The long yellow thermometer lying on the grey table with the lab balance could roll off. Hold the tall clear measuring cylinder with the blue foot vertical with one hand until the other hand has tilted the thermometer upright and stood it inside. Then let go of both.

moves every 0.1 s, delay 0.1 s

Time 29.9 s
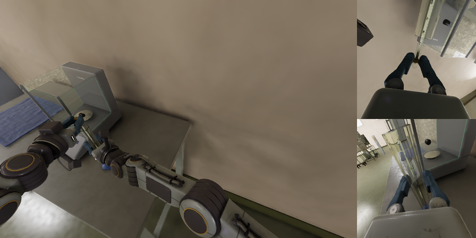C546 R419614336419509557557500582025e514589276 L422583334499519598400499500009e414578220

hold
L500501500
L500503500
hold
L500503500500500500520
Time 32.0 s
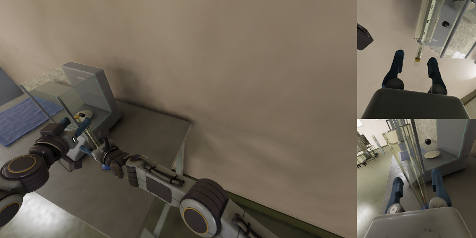C546 R419614336418509557557500582068e515587276 L422584333499519598400499499057e413578219

R525497483 L501490472
R530497479e524459508 L500488467
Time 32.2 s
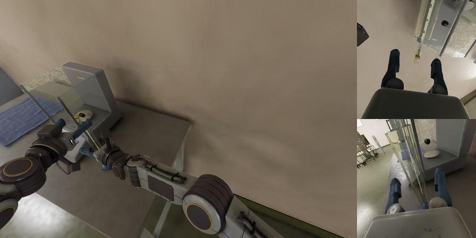C546 R422613334419509557558500582071e518580277 L422583330499519598400499499072e411577215

R530496478e522463506 L501487466
R528497480 L500489469
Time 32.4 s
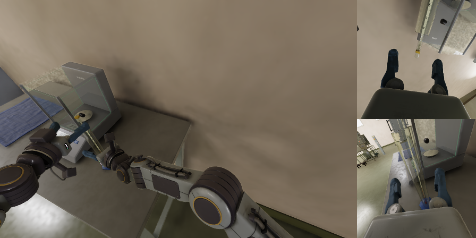C546 R427613330419509557558500582071e522574279 L422581325499518598400499499072e408576211

R520497485 L501492477
R513499491 L500495486
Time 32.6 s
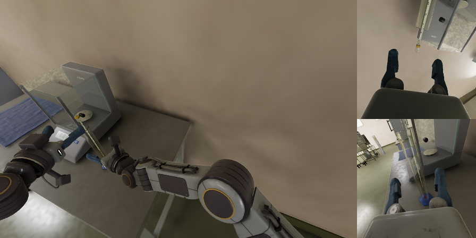C546 R432613327419509557558500582071e524570279 L422579320499518598400499499072e407576207

R506499496 L500497493
hold
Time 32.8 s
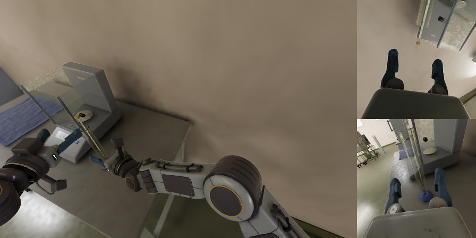C546 R434613326419509557558500582071e525569279 L422579318499519598400499499072e406576206

hold
hold
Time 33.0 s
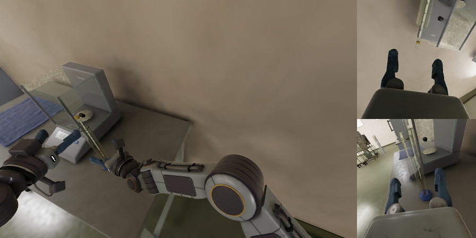C546 R434612325419509557557500582071e525569279 L422579317499519598400499499072e406576205

hold
hold
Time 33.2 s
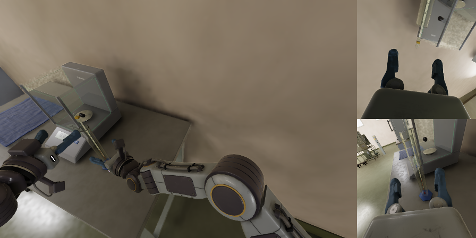C546 R434612325419509557557500582071e525569279 L422578317499519598400499500072e406576205

hold
hold
